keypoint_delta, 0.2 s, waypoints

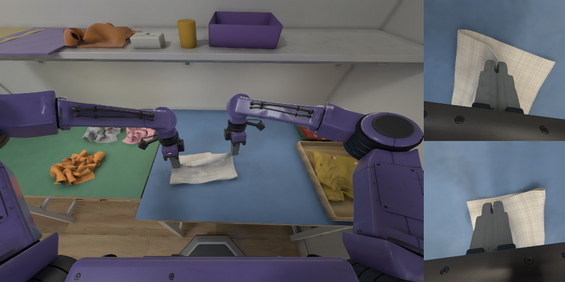R 97 494 354, 3 98 -19, 14 -20 -97, 2. L -146 504 298, 3 98 -19, -14 19 97, 3. Base. Head 0 50. Camera 555, 0 77 64, 100 0 0

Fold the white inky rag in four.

R496521528502498487501499496 L498515523501498485499499494 B500500500
